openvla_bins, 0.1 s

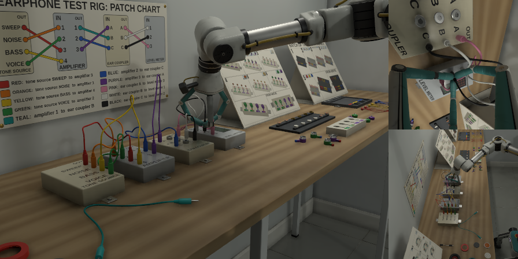R 28 7 1118, -5 81 59, -13 -59 80, 5, tips 0 -6 165, 9 5 167, -10 5 166. Base. Camera 318, 0 -97 -25

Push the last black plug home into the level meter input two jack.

128 130 128 128 128 128 0 128 128 128 128 128 128 128 128 128 128 128 128
